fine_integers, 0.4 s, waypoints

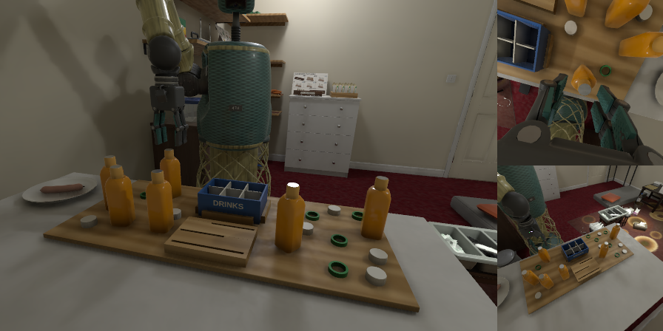R 618 -199 202, 0 1 -100, -29 -96 -1, 52. Camera 1374 -22 373, -95 7 -32, 7 100 3
61799,-19859,20189,-31005,4633,-40,5201

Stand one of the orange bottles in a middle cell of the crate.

62147,-20625,19925,-31058,4654,-90,5200
